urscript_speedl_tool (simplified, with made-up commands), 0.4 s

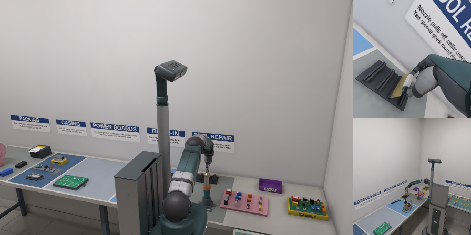R 192 865 1658, 0 100 0, 29 0 96, 23, tips 15 19 124, 15 72 126, 7 43 74. Base. Camera 969, -1 29 96, 100 3 0

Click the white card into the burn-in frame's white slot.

speedl(in_tool([0.000, -0.002, -0.026, 0.00, 0.00, 0.00]), a=5)
rq_move(240)
set_thumb([0.005, 0.039, -0.010])
set_index([0.007, -0.038, -0.012])
set_middle([0.000, -0.002, -0.010])
set_base([0.000, 0.000, 0.000])
